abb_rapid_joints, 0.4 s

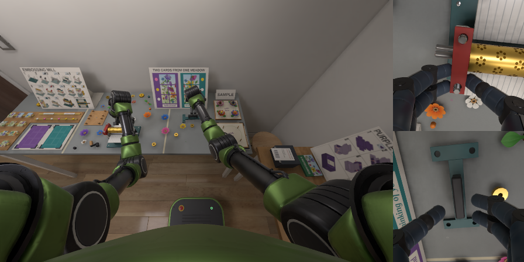R joints -23 42 56 -15 -61 -157, 729 24 84, 0 0 -100, -100 -5 0, 32, tips 0 -25 145, 12 24 147, -12 24 146. L joints 17 26 90 -37 -100 -118, 587 434 119, 1 -3 -100, -1 100 -3, 12, tips 0 15 145, 12 -15 147, -12 -15 147. Torso joints 608. Base. Head 0 57. Camera 105 2 800, 54 0 -84, 0 -100 0
T_ROB_R: MoveAbsJ [-22.7,41.9,56.5,-14.6,-60.6,-157.2], vmax, fine, tool0;
T_ROB_R: g_MoveTo 31.7;
T_ROB_R: Set_thumb [0.0,-25.0,145.3];
T_ROB_R: Set_index [11.5,23.8,146.6];
T_ROB_R: Set_middle [-11.5,23.8,146.5];
T_ROB_L: MoveAbsJ [16.5,26.0,90.1,-36.9,-100.5,-117.8], vmax, fine, tool0;
T_ROB_L: g_MoveTo 12.5;
T_ROB_L: Set_thumb [0.0,14.8,145.2];
T_ROB_L: Set_index [11.5,-14.6,146.6];
T_ROB_L: Set_middle [-11.5,-14.8,146.6];
Set_torso [608.0];
Set_base [0.0,0.0,0.0];
Set_head [0.0,57.3];

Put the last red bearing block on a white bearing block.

T_ROB_R: MoveAbsJ [-22.7,42.0,56.4,-14.7,-60.6,-157.2], vmax, fine, tool0;
T_ROB_R: Set_thumb [0.0,-25.5,145.2];
T_ROB_R: Set_index [11.5,24.4,146.6];
T_ROB_R: Set_middle [-11.5,23.6,146.4];
T_ROB_L: MoveAbsJ [16.4,25.4,89.7,-37.1,-99.2,-117.0], vmax, fine, tool0;
T_ROB_L: g_MoveTo 0.1;
T_ROB_L: Set_thumb [0.0,1.3,139.9];
T_ROB_L: Set_index [11.5,-1.2,141.0];
T_ROB_L: Set_middle [-11.5,-1.4,141.7];
Set_base [0.1,0.2,0.0];
